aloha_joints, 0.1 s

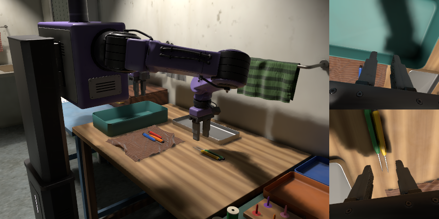R joints 81 54 74 113 -81 -83 -5, 430 -199 72, 0 0 -100, -100 -2 0, 44. L joints 60 61 110 123 -68 -113 5, 414 215 163, 0 0 -100, 100 -2 0, 28. Torso joints 822. Base. Camera -330 -939 536, 58 75 -32, 79 -62 -1
[1.056, 1.071, 1.921, 2.147, -1.185, -1.966, 0.085, 0.30, 1.412, 0.945, 1.286, 1.974, -1.411, -1.456, -0.082, 0.47, 0.822, 0.000, 0.000, 0.000]

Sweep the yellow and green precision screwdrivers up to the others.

[1.054, 1.072, 1.921, 2.146, -1.188, -1.965, 0.083, 0.30, 1.394, 1.031, 1.296, 1.949, -1.415, -1.436, -0.199, 0.47, 0.823, 0.000, 0.000, 0.000]
